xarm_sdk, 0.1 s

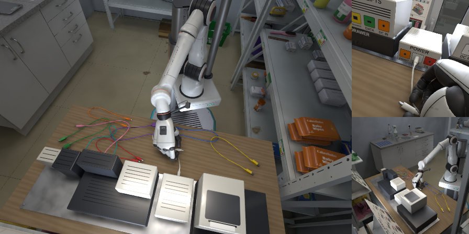R 513 -213 1, 17 35 -92, 91 -42 0, 9, tips 24 44 155, 25 89 157, 8 61 105, -14 57 94, -30 55 85. Base. Camera 844 -350 810, -54 18 -82, 23 97 5
arm.set_servo_cartesian([513.4, -212.6, 0.6, 179.8, -23.0, 65.1])
arm.set_gripper_position(59)
arm.move_thumb(24.2, 44.4, 154.8)
arm.move_index(25.1, 89.1, 156.7)
arm.move_middle(8.4, 61.3, 105.4)
arm.move_ring(-13.9, 57.4, 93.8)
arm.move_little(-30.4, 55.2, 84.6)
base.move(0.0, 0.0, 0.0)

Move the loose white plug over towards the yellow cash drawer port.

arm.set_servo_cartesian([513.0, -212.6, -4.0, 179.7, -23.1, 65.0])
arm.set_gripper_position(58)
arm.move_thumb(24.3, 44.3, 154.7)
arm.move_index(25.0, 88.3, 156.8)
arm.move_middle(8.3, 61.4, 105.6)
arm.move_little(-29.5, 55.4, 84.0)
base.move(-0.2, -0.2, 0.0)
